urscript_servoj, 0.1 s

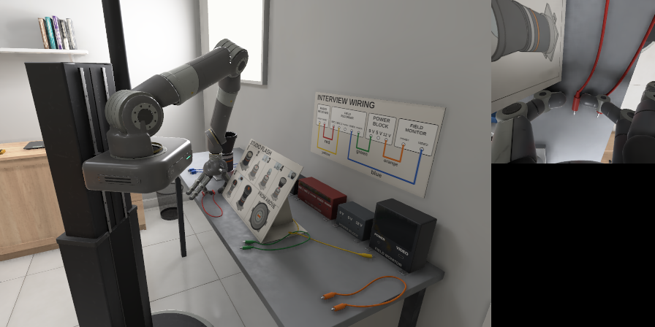R joints -53 63 32 106 -70 36 -99, 142 489 4, -3 -2 -100, -82 -58 3, 23, tips 0 -24 158, 30 125 157, 0 22 160, -30 123 158. Torso joints 873. Base. Camera 463 -691 579, -14 93 -33, 99 15 1
servoj([-0.9223, 1.0930, 0.5575, 1.8535, -1.2136, 0.6331, -1.7239])
rq_move(216)
set_thumb([0.000, -0.024, 0.158])
set_index([0.030, 0.125, 0.157])
set_middle([0.000, 0.022, 0.160])
set_ring([-0.030, 0.123, 0.158])
set_torso([0.873])
set_base([0.000, 0.000, 0.0000])

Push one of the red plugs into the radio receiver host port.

servoj([-0.9254, 1.0943, 0.5543, 1.8543, -1.2164, 0.6290, -1.7180])
set_middle([0.000, 0.022, 0.161])
set_ring([-0.030, 0.125, 0.157])
set_base([0.000, 0.000, 0.0003])
